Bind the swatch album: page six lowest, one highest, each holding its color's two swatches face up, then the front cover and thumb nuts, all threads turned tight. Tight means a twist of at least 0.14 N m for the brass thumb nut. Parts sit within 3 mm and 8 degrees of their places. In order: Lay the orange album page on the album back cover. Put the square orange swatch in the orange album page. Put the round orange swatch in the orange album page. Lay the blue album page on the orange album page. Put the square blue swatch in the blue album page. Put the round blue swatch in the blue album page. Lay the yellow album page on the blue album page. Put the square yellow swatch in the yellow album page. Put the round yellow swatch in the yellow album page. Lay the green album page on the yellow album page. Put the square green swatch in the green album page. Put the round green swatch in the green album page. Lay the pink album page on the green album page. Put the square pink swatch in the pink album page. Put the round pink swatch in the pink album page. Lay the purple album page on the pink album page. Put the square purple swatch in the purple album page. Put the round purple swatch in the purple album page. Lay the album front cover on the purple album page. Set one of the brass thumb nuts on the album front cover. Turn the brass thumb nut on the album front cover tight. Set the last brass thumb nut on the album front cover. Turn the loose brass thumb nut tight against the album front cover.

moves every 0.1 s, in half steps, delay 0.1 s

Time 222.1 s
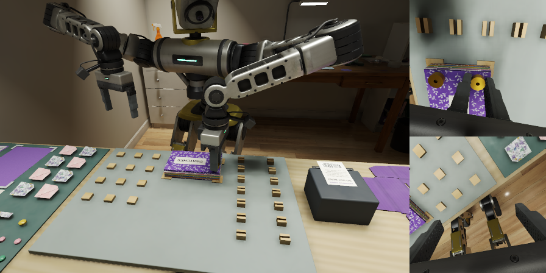C530 R429576420500600500415500553110e375511467 L503603383500600500457500410021e570522388

L500500500500606500500
L500500500500608500500
L500500500500608500500
L500500500500608500500e500502500
L500500500500608500500
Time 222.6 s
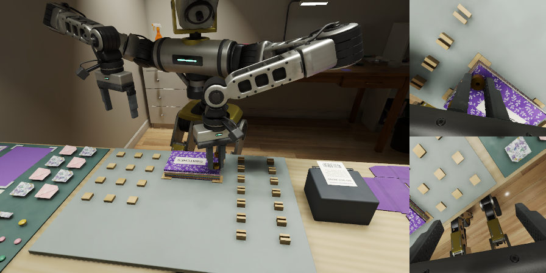C530 R429576420500600500415500553110e375511467 L503603383500600500400500499021e571524387

L500500500500610500500
L500500500500610500500e503502499
L500500500500608500500
L500500500500608500500
L500500500500610500500e504504500
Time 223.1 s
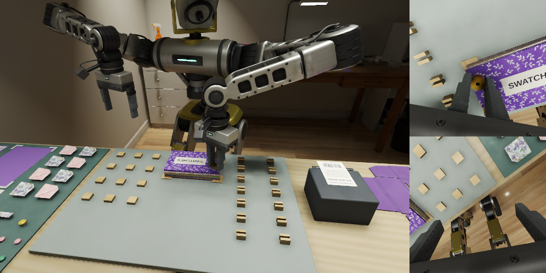C530 R429576420500600500415500553110e375510467 L503603383500600500448500586021e571526387

L500500500500610500500
L500500500500608500500
L500500500500608500500e500500500
L500500500500608500500
L500500500500608500500
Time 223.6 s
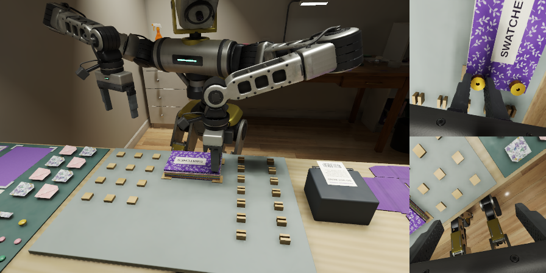C530 R429576420500600500415500553110e375511467 L503603383501600500538500593021e571527387

L500500500500608500500
L500500500500610500500e502500501
L500500500500610500500
L500500500500608500500
L500500500500608500500e500502500
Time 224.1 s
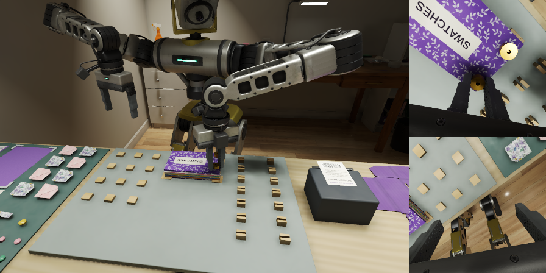C530 R429576420500600500415500553110e375511467 L503603383500600499600500505021e572528387

L500500500500610500500
L500500500500610500500
L500500500500608500500e500502500
L500500500500608500500
L500500500501608498500
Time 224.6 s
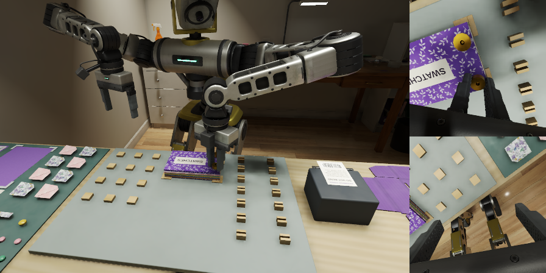C530 R429576420500600500415500553110e375511467 L503603383500600500555500416021e572529387

L500500500501602498500e501500498
L500500500500564500500
hold
hold
L500500500500500500500
